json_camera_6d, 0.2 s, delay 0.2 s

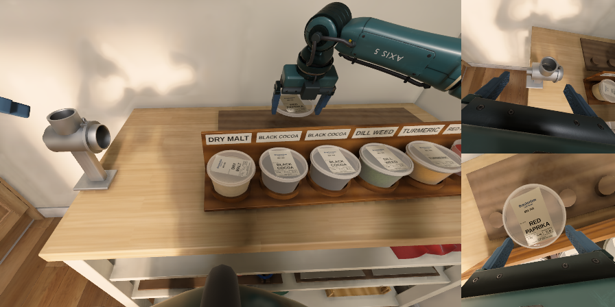R 175 -119 534, 2 50 87, 100 2 -3, 105. L -395 -73 322, 8 7 99, 99 7 -8, 110. Base. Head -2 41. Camera 1247, 0 -75 -66
{"right": {"position": [0.175, -0.119, 0.534], "rotation": [0.028, -0.866, 0.500, 0.999, 0.016, -0.029], "gripper": 0.105}, "left": {"position": [-0.395, -0.073, 0.322], "rotation": [0.073, -0.995, 0.067, 0.994, 0.067, -0.081], "gripper": 0.110}, "base": [0.000, 0.000, 0.000], "head": [-0.036, 0.719]}

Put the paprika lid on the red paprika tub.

{"right": {"position": [0.271, -0.104, 0.509], "rotation": [0.032, -0.887, 0.460, 0.999, 0.017, -0.038], "gripper": 0.096}, "left": {"position": [-0.395, -0.074, 0.322], "rotation": [0.073, -0.995, 0.068, 0.995, 0.067, -0.080], "gripper": 0.110}, "base": [0.000, 0.000, 0.000], "head": [-0.036, 0.719]}
